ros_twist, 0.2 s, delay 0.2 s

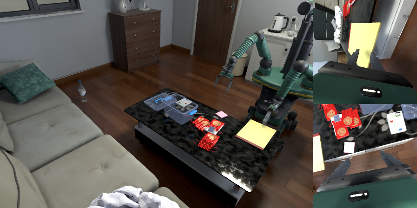R 553 -372 352, 45 -1 -89, -2 -100 0, 110. L 551 60 196, 86 0 -52, -52 0 -86, 41. Base. Camera 2105 333 1238, -59 -59 -55, -70 71 0

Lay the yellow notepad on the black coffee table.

right_twist: {linear: {x: -0.040, y: -0.208, z: -0.112}, angular: {x: -0.01, y: -0.02, z: -0.08}}
right_gripper: {position: 0.110}
left_twist: {linear: {x: 0.208, y: 0.004, z: -0.004}, angular: {x: -0.01, y: 0.60, z: 0.01}}
left_gripper: {position: 0.009}
cmd_vel: {linear: {x: 0.000, y: 0.000}, angular: {z: 0.00}}
